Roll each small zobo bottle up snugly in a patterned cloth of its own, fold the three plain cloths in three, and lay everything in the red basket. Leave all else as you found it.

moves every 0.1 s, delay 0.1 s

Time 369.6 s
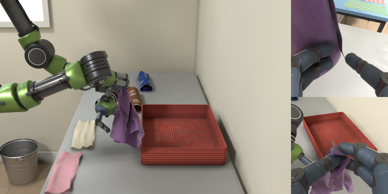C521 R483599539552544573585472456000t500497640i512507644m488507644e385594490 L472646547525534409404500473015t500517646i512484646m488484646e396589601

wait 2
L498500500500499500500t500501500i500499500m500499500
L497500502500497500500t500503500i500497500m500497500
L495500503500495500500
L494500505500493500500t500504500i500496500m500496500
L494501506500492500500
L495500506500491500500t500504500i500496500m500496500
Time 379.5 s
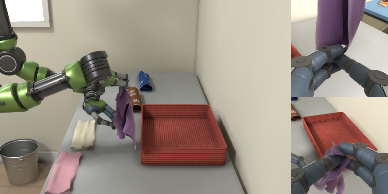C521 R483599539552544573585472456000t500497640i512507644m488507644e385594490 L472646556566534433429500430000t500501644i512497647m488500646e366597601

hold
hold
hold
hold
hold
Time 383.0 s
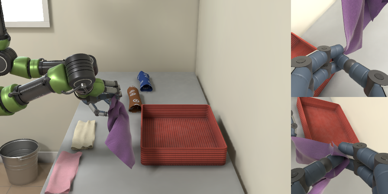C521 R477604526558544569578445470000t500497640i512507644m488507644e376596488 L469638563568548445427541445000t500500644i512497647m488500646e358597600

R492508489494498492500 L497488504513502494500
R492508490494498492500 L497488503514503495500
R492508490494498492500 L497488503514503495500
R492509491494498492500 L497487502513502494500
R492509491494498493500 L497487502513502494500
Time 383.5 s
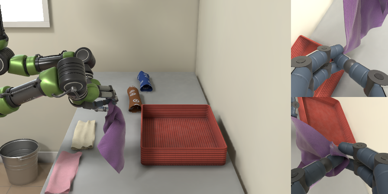C521 R474608521561543567571434478000t500497640i512507644m488507644e370596489 L469633565571553453429557458000t500500644i512497647m488500646e355597600

R492509492494498493500 L497487502513502494500
R492508492494498493500 L497487501513503495500
R492508493495498493500 L497487501512503495500
R493509493495498493500 L497487500512502495500
R493509494495498493500 L497488500512502495500
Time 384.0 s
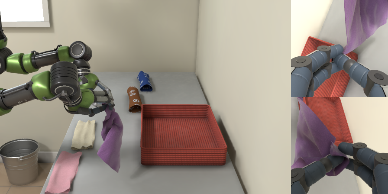C521 R472611518563542566566426484000t500497640i512507644m488507644e365597489 L468629565573555460433568471000t500500644i512497647m488500646e354597601

R493509494495498493500 L498489499511502495500
R492508495495498494500 L498489499511502495500
R493508496495499494500 L498489499510502495500
R493507496495499494500 L498489499510502495500
R494507497496499494500 L498490499509502496500
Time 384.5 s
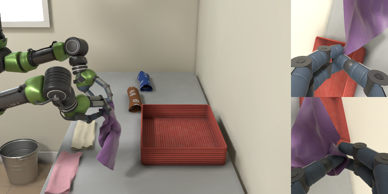C521 R469615516565540565558419492000t500497640i512507644m488507644e359597490 L467624565576556467437576485000t500500644i512497647m488500646e353597601

R494506497496498495500 L498491499509502496500
R495506497496499496500 L498491499508501497500
R495505498497499496500 L498492499507501497500
R496505498497499496500 L498493498506501497500
R496504499 L498494498505501497500
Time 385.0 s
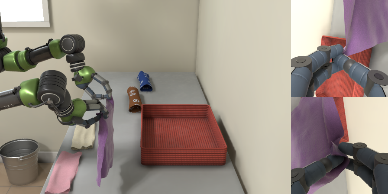C521 R467618514566539564553415497000t500497640i512507644m488507644e355597490 L467620565578556472441580496000t500500644i512497647m488500645e353597602

R497503499498499498500 L498496499504501498500
hold
hold
hold
hold
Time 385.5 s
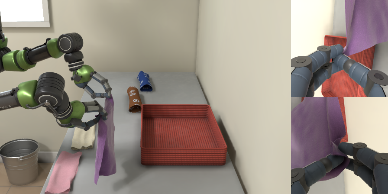C521 R467619514567539564550413500000t500497640i512507644m488507644e354597491 L467619564579555473443582501000t500500644i512497647m488500645e353597602

R498499500
hold
hold
R499499500
hold
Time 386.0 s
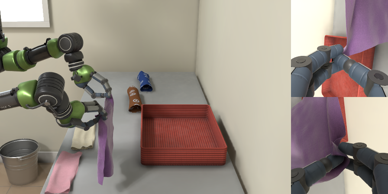C521 R466619514567539564550413500000t500497640i512507644m488507644e354597491 L467619564579555473443582501000t500500644i512497647m488500645e353597602

hold
hold
hold
hold
hold
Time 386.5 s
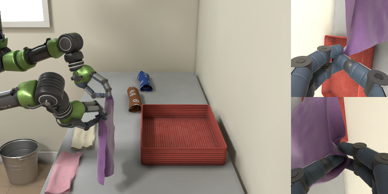C521 R467619514567539564550414500000t500497640i512507644m488507644e354597491 L467619564579555473443582501000t500500644i512497647m488500645e353597602

hold
hold
hold
hold
hold
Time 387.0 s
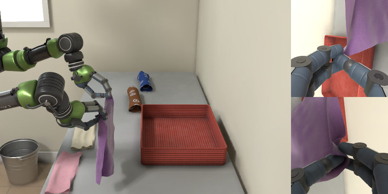C521 R467619514567539564550413500000t500497640i512507644m488507644e354597491 L467619564579555473443582501000t500500644i512497647m488500645e353597602

hold
hold
hold
hold
hold
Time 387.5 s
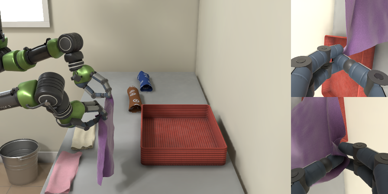C521 R467619514567539564550413500000t500497640i512507644m488507644e354597491 L467619564579555473443582501000t500500644i512497647m488500645e353597602

hold
hold
hold
hold
hold
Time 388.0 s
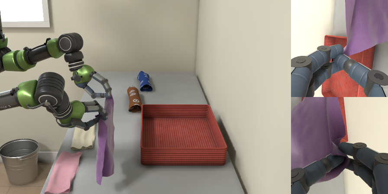C521 R467619514567539564550413500000t500497640i512507644m488507644e354597491 L467619564579555473443582501000t500500644i512497647m488500645e353597602

hold
hold
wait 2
B500503500
B500509500
B499517500
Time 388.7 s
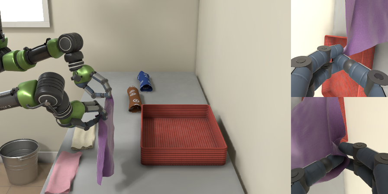C521 R467619514567539564550413500000t500497640i512507644m488507644e354597491 L467619564579555473443582501000t500500644i512497647m488500645e353597602

B499524500
B498531500
B498537500
B498543500
B498548500
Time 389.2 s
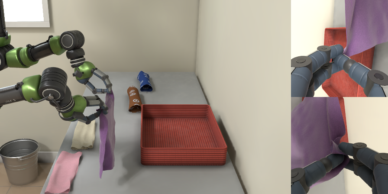C521 R466619525567539564550414500000t500497640i512507644m488507644e353597504 L466619576579555474443582501000t500500644i512497647m488500645e352597616

B498552500
B498557500
B498561500
B497565500
B497567500
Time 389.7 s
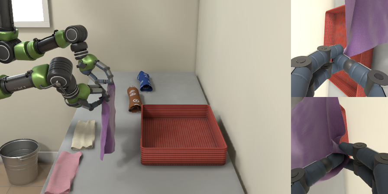C521 R465619556567538564550414500000t500497640i512507644m488507644e352597533 L465619606579555474443582501000t500500644i512497647m488500645e351597645

B497569500
B497570501
B497571501
B497571500
B497570500
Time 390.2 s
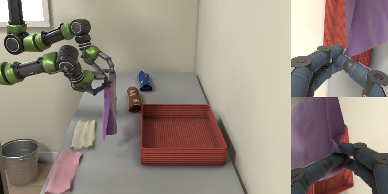C521 R463619594567539564550413500000t500497640i512507644m488507644e350597570 L463619644579555474443582501000t500500644i512497647m488500645e349597682

B497569500
B497566500
B497563500
B498560500
B498557500
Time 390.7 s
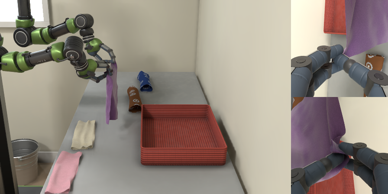C521 R461619627567539564550413500000t500497640i512507644m488507644e348597606 L461619677579555473443582500000t500500644i512497647m488500645e347597718

B498552500
B498546500
B498540500
B498534500
B499528500
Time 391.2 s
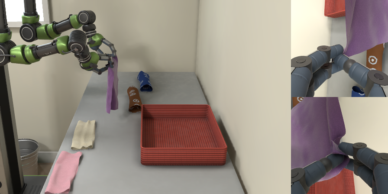C521 R460619657567539564550414500000t500497640i512507644m488507644e347597633 L460619707579555473443582500000t500500644i512497647m488500645e346597744

B499522500
B500515500
B500508500
hold
hold
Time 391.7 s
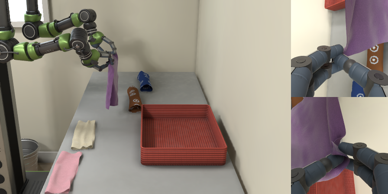C521 R459619668567539564550413500000t500497640i512507644m488507644e346597643 L459619718579555473443582500000t500500644i512497647m488500645e345597755

hold
hold
hold
hold
hold
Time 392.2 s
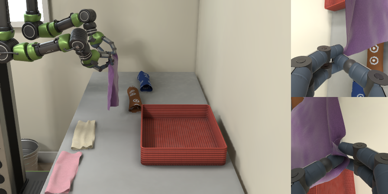C521 R459619667567539564550413500000t500497640i512507644m488507644e346597643 L459619717579555474443582501000t500500644i512497647m488500645e345597755

hold
hold
hold
hold
hold
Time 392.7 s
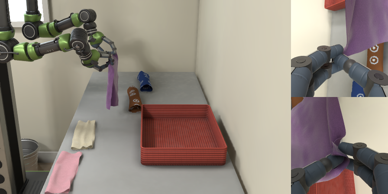C521 R459619667567539564550413500000t500497640i512507644m488507644e346597643 L459619717579555474443582501000t500500644i512497647m488500645e345597755

hold
hold
hold
hold
hold
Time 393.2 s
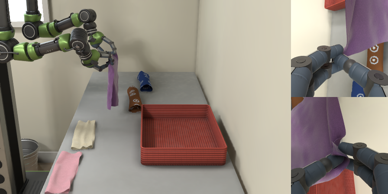C521 R459619667567539564550413500000t500497640i512507644m488507644e346597643 L459619717579555473443582501000t500500644i512497647m488500645e345597755

hold
hold
hold
hold
hold
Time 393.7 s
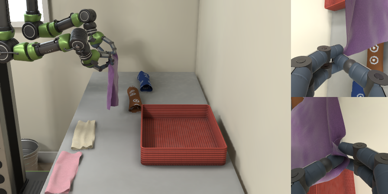C521 R459619667567539564550413500000t500497640i512507644m488507644e346597643 L459619717579555474443582501000t500500644i512497647m488500645e345597755

hold
hold
hold
hold
hold
